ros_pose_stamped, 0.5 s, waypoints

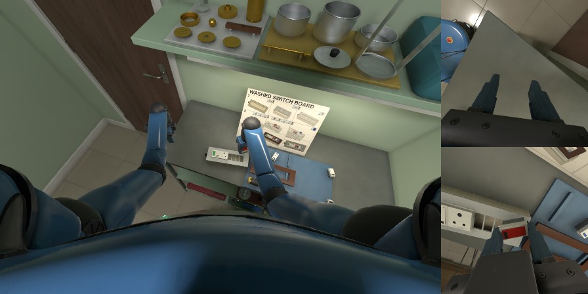R 510 -119 944, 0 0 -100, 33 -94 0, 44. L 585 288 942, 0 0 -100, 99 15 0, 50. Base. Camera 95 1 1752, 47 1 -88, 2 -100 0
right_pose: {position: {x: 0.5104, y: -0.1193, z: 0.9443}, orientation: {x: -0.986, y: -0.167, z: 0.002, w: 0.000}}
right_gripper: {position: 0.0438}
left_pose: {position: {x: 0.5852, y: 0.2879, z: 0.9420}, orientation: {x: -0.654, y: -0.757, z: 0.000, w: 0.001}}
left_gripper: {position: 0.0501}
base: {forward: 0.0000, left: 0.0000, turn_left: 0.000}

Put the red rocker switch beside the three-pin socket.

right_pose: {position: {x: 0.4961, y: -0.0643, z: 0.9446}, orientation: {x: -0.834, y: -0.552, z: 0.003, w: -0.001}}
right_gripper: {position: 0.0298}
base: {forward: 0.0001, left: 0.0001, turn_left: 0.000}
